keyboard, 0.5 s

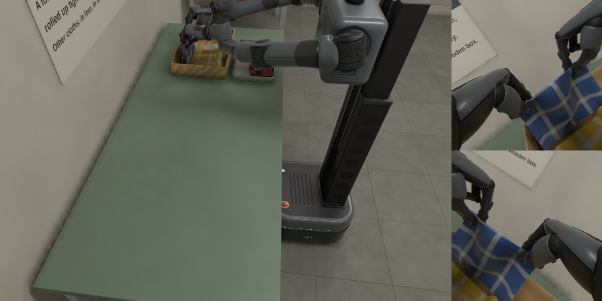R -172 807 1586, -53 83 -16, -83 -54 -9, 0, tips 17 35 125, 24 51 125, 6 51 124, -14 43 56. L -180 808 1449, -49 83 26, 80 55 -25, 0, tips 16 -34 124, 24 -51 125, 6 -52 125, -14 -42 56. Base. Camera 963, 1 73 68, 100 -1 0

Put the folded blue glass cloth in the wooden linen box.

R> d19 f4 s2 e1 l1 x1 L> d13 f6 s1 e1 l1 x1
